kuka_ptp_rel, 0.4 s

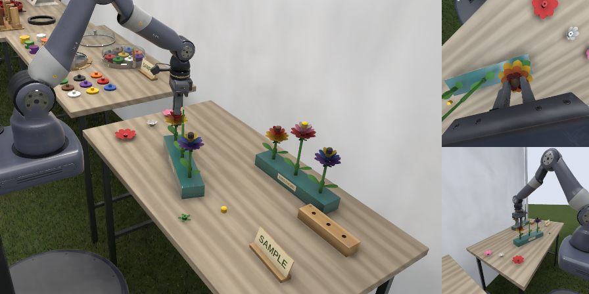R joints 3 41 83 1 59 15, 525 -18 181, -6 3 -100, 31 95 0, 23. Torso joints 550. Base. Camera -164 -1253 876, 50 70 -51, 83 -55 6

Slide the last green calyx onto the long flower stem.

PTP_REL {A1 3.11, A2 -5.55, A3 4.53, A4 -0.39, A5 0.55, A6 -1.91}
